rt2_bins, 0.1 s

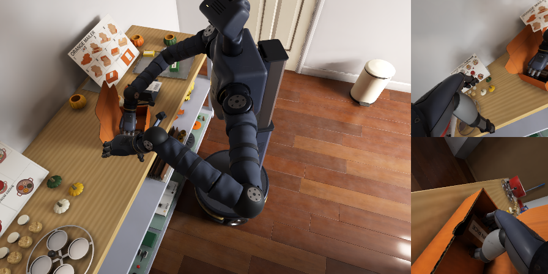R 552 -36 874, 26 -3 -97, 12 99 0, 53, tips 15 13 125, 21 80 126, 4 81 125, -12 81 122, -27 77 110. L 482 290 1187, 24 -11 -97, -88 39 -26, 96, tips 15 12 123, 21 -106 124, 4 -107 125, -12 -107 122, -28 -104 102. Base. Camera 250 818 1951, -6 -59 -81, -99 14 -3

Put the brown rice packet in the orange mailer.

0 128 128 128 128 128 128 100 128 123 128 128 132 128 128 131 128 128 130 128 128 131 128 128 128 128 128 128 128 0 128 128 128 128 128 128 128 128 128 128 128 128 128 128 128 128 128 128
